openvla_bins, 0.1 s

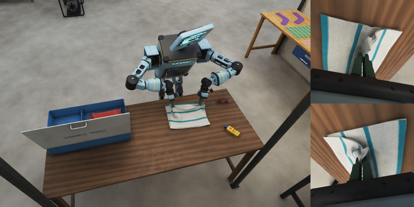R 159 21 1842, 24 87 43, -7 -42 90, 4. L 403 5 1869, -18 90 39, 17 42 -89, 5. Base. Camera 1488, 3 -66 -75

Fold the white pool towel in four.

127 127 135 125 128 128 0 127 128 134 124 128 127 6 128 128 128
